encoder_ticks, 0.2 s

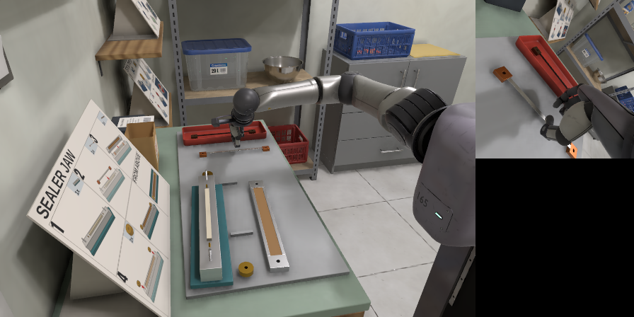R joints 145 96 32 101 47 92 -84, 390 -526 39, 0 0 -100, 3 -100 0, 9, tips 14 24 91, 14 55 91, 6 36 62, -8 34 55. Torso joints 705. Base. Camera 525 413 544, -13 -85 -51, -99 16 -1
3695,3145,2414,3199,2588,3091,1091,9,14,24,91,14,55,91,6,36,62,-8,34,55,705,0,0,2048

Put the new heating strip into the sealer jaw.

3690,3145,2407,3198,2587,3081,1097,9,14,23,90,14,55,91,6,37,62,-8,34,56,705,0,0,2048
